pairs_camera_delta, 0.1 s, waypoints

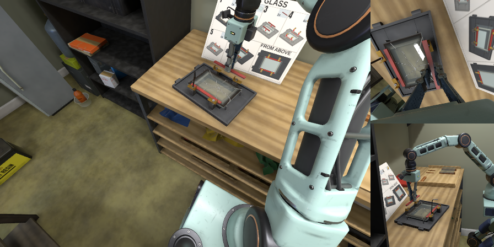R 190 -244 640, 1 54 84, 69 -62 38, 12. Base. Head 30 58. Camera 1392, 0 -53 -85

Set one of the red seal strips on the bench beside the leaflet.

position x=+60 y=-8 z=+5 rotation rx=-0.1 ry=-0.1 rz=+0.4 grip=-12 | base forward=+0 left=+1 turn_left=+0.0 | head pan=+0.4 tilt=+0.2
